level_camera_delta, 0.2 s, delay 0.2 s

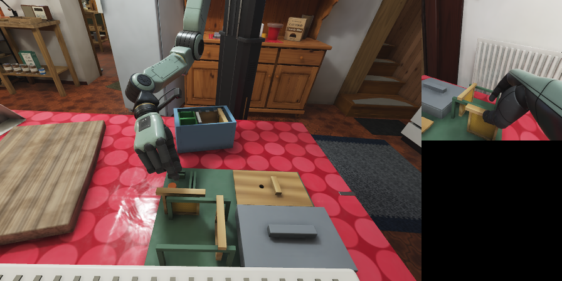R -71 372 358, 47 83 -30, -2 -34 -94, 14, tips 19 32 149, 21 79 150, 8 52 89, -14 49 80. Base. Camera 539, 3 60 80, 100 -5 0

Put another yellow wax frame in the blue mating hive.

R499500495499499501501t500500500i500500500m500500500r500500500 B500500500
